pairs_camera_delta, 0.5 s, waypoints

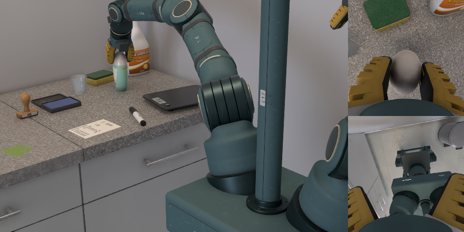R 441 -199 1384, 2 94 35, 63 26 -73, 87. L -186 -200 1982, -10 70 70, 96 -12 26, 40. Camera 623, -2 -94 -35

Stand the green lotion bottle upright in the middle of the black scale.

R: position x=-1 y=-1 z=+2 rotation rx=-0.1 ry=+0.0 rz=+0.0 | L: position x=-1 y=+1 z=+2 rotation rx=-0.6 ry=+0.6 rz=+0.0 grip=-10
